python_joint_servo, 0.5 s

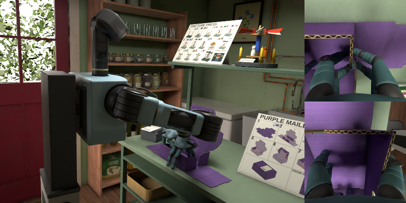R joints 73 22 -92 92 76 -83 -112, 445 -39 16, -2 0 -100, -100 -4 2, 112, tips 18 -67 131, 19 66 131, -19 66 131, -19 -67 131. L joints 68 33 -84 99 62 -83 -22, 480 99 23, 15 0 -99, -3 100 0, 0, tips 19 1 128, 19 -14 129, -19 -7 126, -19 7 127. Torso joints 732. Base. Camera -263 -915 518, 51 84 -18, 86 -51 4
right.servo_j([1.282, 0.389, -1.601, 1.597, 1.318, -1.448, -1.950])
right.gripper.move(0.112)
right.move_thumb(0.018, -0.067, 0.131)
right.move_index(0.019, 0.066, 0.131)
right.move_middle(-0.019, 0.066, 0.131)
right.move_ring(-0.019, -0.067, 0.131)
left.servo_j([1.180, 0.579, -1.471, 1.732, 1.089, -1.451, -0.384])
left.gripper.move(0.000)
left.move_thumb(0.019, 0.001, 0.128)
left.move_index(0.019, -0.014, 0.129)
left.move_middle(-0.019, -0.007, 0.126)
left.move_ring(-0.019, 0.007, 0.127)
torso.move(0.732)
base.move(0.000, 0.000, 0.000)

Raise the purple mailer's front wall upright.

right.servo_j([1.272, 0.383, -1.608, 1.577, 1.315, -1.440, -1.959])
right.move_thumb(0.020, -0.066, 0.131)
right.move_index(0.019, 0.065, 0.132)
right.move_middle(-0.019, 0.065, 0.132)
right.move_ring(-0.019, -0.066, 0.132)
left.servo_j([1.182, 0.572, -1.471, 1.719, 1.096, -1.454, -0.391])
left.gripper.move(0.020)
left.move_thumb(0.019, 0.018, 0.131)
left.move_index(0.019, -0.017, 0.129)
left.move_middle(-0.019, 0.006, 0.120)
left.move_ring(-0.019, -0.005, 0.120)
